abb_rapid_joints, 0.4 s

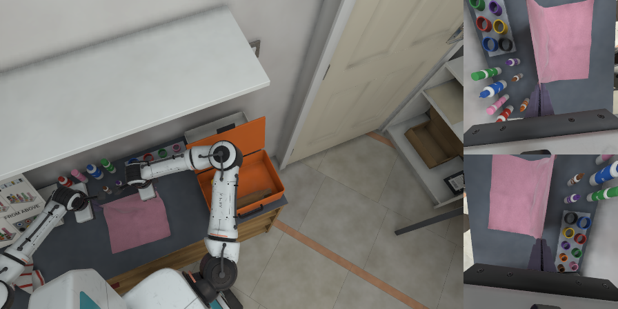R joints 110 46 -120 109 91 -70 -10, 472 -234 125, 13 -5 -99, 93 -34 14, 2. L joints 101 1 -112 67 103 -69 -46, 545 -30 124, 13 -5 -99, -93 34 -14, 2. Torso joints 358. Base. Camera -14 -242 1281, 31 -26 -91, -65 -76 -1
T_ROB_R: MoveAbsJ [110.2,46.2,-119.6,108.6,90.6,-70.2,-9.8], vmax, fine, tool0;
T_ROB_R: g_MoveTo 2.0;
T_ROB_L: MoveAbsJ [100.6,1.2,-111.5,67.4,102.8,-69.2,-46.5], vmax, fine, tool0;
T_ROB_L: g_MoveTo 2.0;
Set_torso [357.7];
Set_base [0.0,0.0,0.0];

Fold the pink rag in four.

T_ROB_R: MoveAbsJ [111.9,46.7,-120.7,116.9,88.7,-70.6,-0.9], vmax, fine, tool0;
T_ROB_R: g_MoveTo 3.0;
T_ROB_L: MoveAbsJ [103.1,6.4,-112.4,80.1,100.7,-67.1,-40.1], vmax, fine, tool0;
T_ROB_L: g_MoveTo 3.0;
Set_torso [355.7];
